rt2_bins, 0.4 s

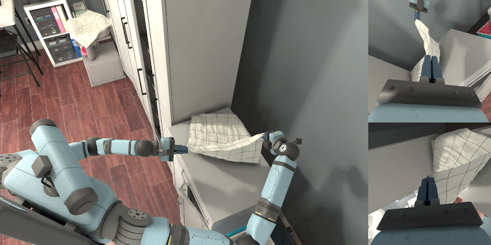R 655 -617 1150, 65 55 -52, -38 -37 -85, 2. L 444 -308 1147, 46 -87 -19, -63 -16 -76, 2. Camera -128 -565 2162, 55 25 -79, 40 -92 -1

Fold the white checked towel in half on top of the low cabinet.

0 165 163 192 133 117 121 255 156 156 191 101 156 143 255
